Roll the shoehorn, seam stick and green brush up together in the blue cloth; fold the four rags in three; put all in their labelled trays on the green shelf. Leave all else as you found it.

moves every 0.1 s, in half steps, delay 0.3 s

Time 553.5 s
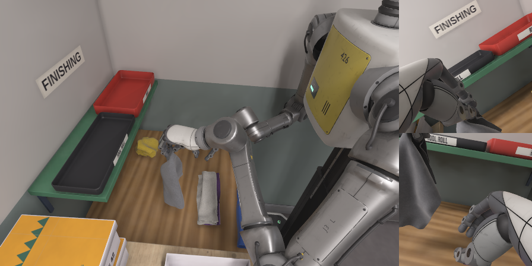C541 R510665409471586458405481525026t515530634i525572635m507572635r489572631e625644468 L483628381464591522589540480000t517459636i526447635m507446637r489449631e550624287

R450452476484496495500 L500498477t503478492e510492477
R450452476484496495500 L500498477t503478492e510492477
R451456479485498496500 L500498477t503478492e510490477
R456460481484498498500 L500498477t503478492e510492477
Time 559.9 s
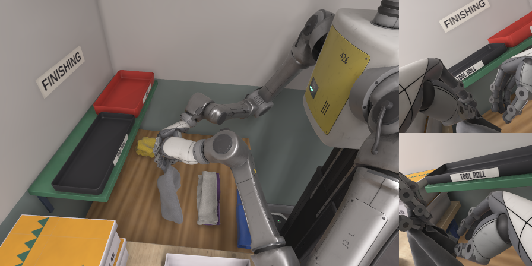C541 R480644382500564423400500501014t516536635i525565635m506566635r489566631e576640469 L482628368464591522590540480000t517459635i526447635m507446637r489449631e556620275

Lt503478492
Lt503478492
Lt503478492
Lt503478492
Lt503478492
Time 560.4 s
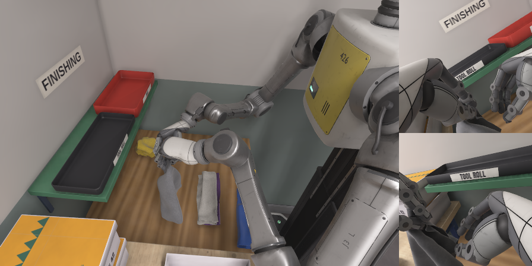C541 R481644382499564423400500501014t516536634i525565635m506566635r489566631e576640469 L482628368464591522590540480000t517459635i526447635m507446637r489449631e556620275

Lt503478492
R503498502 Lt503478492
Lt503478492
Lt503478492
R502498501 Lt503478492
Lt503478492
Lt503478492
R502506491 Lt503478492
R500514480 Lt503478492
R501520476 Lt503478492
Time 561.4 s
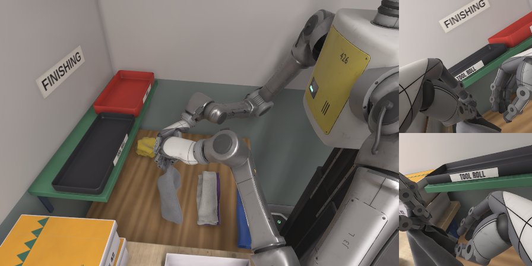C541 R481644383499564423400500501014t516536634i525565635m506566635r489566631e576640469 L482628368464591522590540480000t517459636i526447635m507446637r489449631e556620275

R500518477 Lt503478492
R500516480 Lt503478492
R501514483 Lt503478492
R501512486 Lt503478492
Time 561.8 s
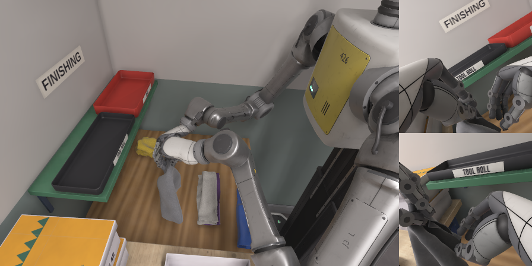C541 R480647379500564423400500501014t516536634i525565635m506566635r489566631e577640466 L482628368464591522590540480000t517459635i526447635m507446637r489449631e556620275

R501508488 Lt503478492
R502504494e492498501 Lt503478492
R502502497e489494511 Lt503478492
Re489494511 Lt503478492
